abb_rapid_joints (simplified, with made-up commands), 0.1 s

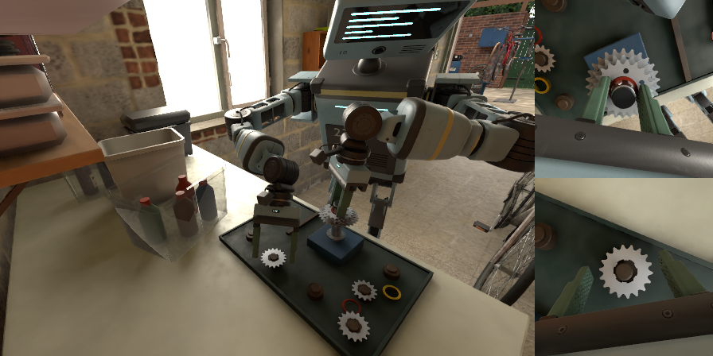R joints 109 22 -95 83 -125 57 54, 663 -52 34, 56 19 -81, 33 -94 0, 80. L joints 115 23 -80 92 -94 92 16, 537 58 137, 9 -11 -99, -79 -61 -1, 34. Torso joints 410. Base. Camera 1036 187 480, -74 -49 -46, -53 85 -5
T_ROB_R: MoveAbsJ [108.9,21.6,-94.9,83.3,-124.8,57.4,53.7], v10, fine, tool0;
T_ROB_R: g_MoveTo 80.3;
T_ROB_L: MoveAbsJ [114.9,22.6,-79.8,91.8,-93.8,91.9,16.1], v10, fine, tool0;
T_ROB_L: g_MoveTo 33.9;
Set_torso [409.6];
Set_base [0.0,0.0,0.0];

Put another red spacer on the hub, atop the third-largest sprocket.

T_ROB_L: MoveAbsJ [114.9,22.6,-79.8,91.9,-93.8,91.9,16.1], v20, fine, tool0;
T_ROB_L: g_MoveTo 23.7;
